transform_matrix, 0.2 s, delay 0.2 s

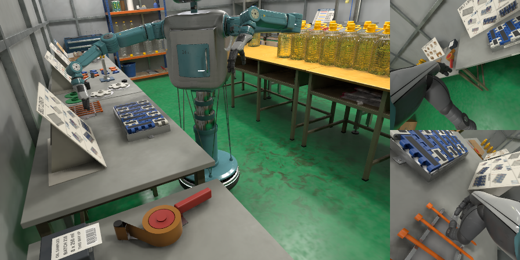R 551 -470 890, -12 -12 -99, 69 70 -17, 7, tips 17 31 106, 18 63 107, 6 43 74. L 462 335 1100, 0 0 -100, -98 18 0, 96, tips 15 26 116, 21 -120 116, 4 -119 117. Base. Camera 1589 582 1365, -83 -35 -43, -35 93 -8
right matrix: -0.711 0.693 -0.120 0.551 0.703 0.701 -0.120 -0.470 0.001 -0.170 -0.985 0.890; gripper: 0.007; thumb: 0.017 0.031 0.106; index: 0.018 0.063 0.107; middle: 0.006 0.043 0.074
left matrix: -0.177 -0.984 -0.001 0.462 -0.984 0.177 0.001 0.335 -0.001 0.001 -1.000 1.100; gripper: 0.096; thumb: 0.015 0.026 0.116; index: 0.021 -0.120 0.116; middle: 0.004 -0.119 0.117
base: 0.000 0.000 0.000

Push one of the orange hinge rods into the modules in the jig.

right matrix: -0.711 0.693 -0.119 0.550 0.703 0.701 -0.121 -0.472 -0.001 -0.170 -0.985 0.876; gripper: 0.006; index: 0.018 0.062 0.107; middle: 0.006 0.043 0.075
left matrix: -0.179 -0.984 -0.003 0.462 -0.984 0.179 0.002 0.335 -0.001 0.003 -1.000 1.100; thumb: 0.014 0.026 0.116
